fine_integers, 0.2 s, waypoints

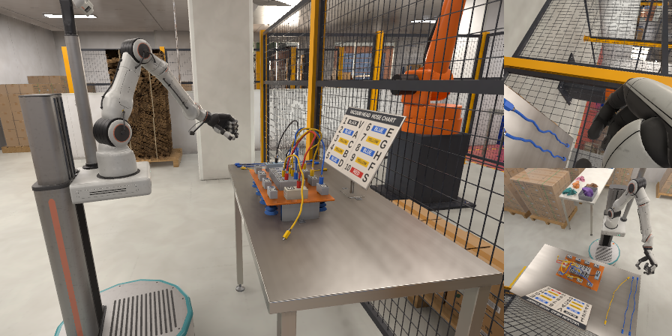R 668 286 1054, 67 -47 -57, 58 82 1, 17, tips 25 40 155, 24 94 156, 9 62 105, -14 57 93, -30 56 84. Base. Camera 205 -1341 1368, 31 91 -28, 95 -32 -1
66808,28588,105421,6708,20981,-3396,1703,2471,3956,15513,2437,9387,15634,900,6191,10542,-1409,5739,9347,-3023,5596,8443,0,0,0

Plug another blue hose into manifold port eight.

66820,28425,105467,6714,20987,-3366,1717,2415,3918,15516,2389,9449,15600,895,6226,10478,-1413,5751,9309,-3056,5602,8419,21,2663,-2
